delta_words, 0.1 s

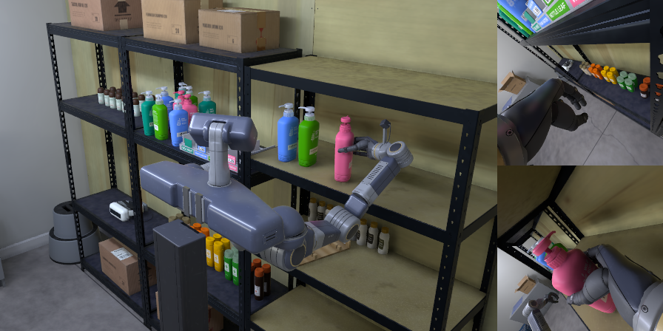R 347 599 1711, -90 23 37, 38 1 92, 83, tips 12 0 125, 21 99 126, 3 98 126, -13 97 122, -28 96 106. L -189 950 1952, -1 100 6, 27 6 -96, 12, tips 15 -33 124, 24 -60 125, 6 -60 125, -10 -40 66, -21 -39 60. Base. Camera 1139, 0 37 93, 100 0 0

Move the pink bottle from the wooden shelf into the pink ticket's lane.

R left 11 up 14 near 5 cw 2 close 15t505544495i500479503m501488500r501492501l500500500 L left 1 tipaway 0 open 1t500500500i500501500m500500500r500499499l500500500 B500500500
